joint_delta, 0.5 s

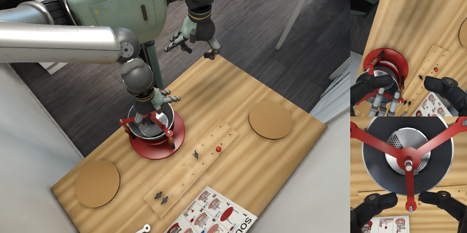R joints 126 17 -111 114 -66 29 73, 435 -37 242, -3 1 -100, -40 92 2, 28, tips 0 -24 129, 23 98 133, 0 22 131, -23 102 130. L joints 150 42 -108 135 -75 46 47, 343 171 353, 0 0 -100, 71 70 0, 40, tips 0 29 129, 23 -102 129, 0 -28 130, -23 -102 129. Torso joints 779. Base. Camera 766 -39 873, -42 10 -90, 37 93 -7

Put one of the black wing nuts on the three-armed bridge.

R490464384317525538154499t500500500i500504496m500500500r500500500 L501500500500500501500500t500500499i500500501m500499500r500500500 B500500500
